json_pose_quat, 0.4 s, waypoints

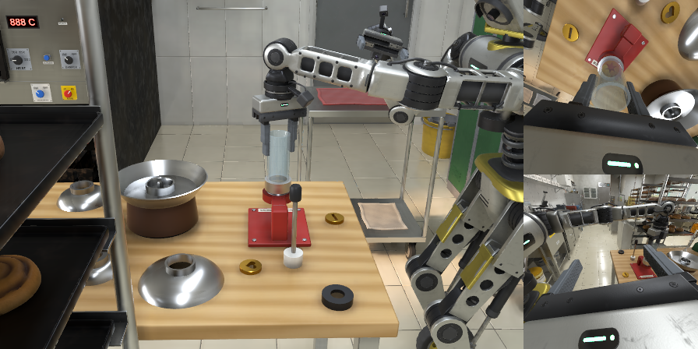R 329 -101 349, 9 99 -7, 96 -7 26, 110. L 612 226 194, 0 0 -100, 91 42 0, 51. Camera 624 1298 607, 2 -91 -41, -100 -3 0
{"right": {"position": [0.329, -0.101, 0.349], "rotation": [0.389, -0.472, -0.558, -0.560], "gripper": 0.110}, "left": {"position": [0.612, 0.226, 0.194], "rotation": [0.001, 0.538, 0.843, 0.000], "gripper": 0.051}}

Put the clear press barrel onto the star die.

{"left": {"position": [0.611, 0.225, 0.192], "rotation": [0.001, 0.870, 0.493, 0.000], "gripper": 0.039}}
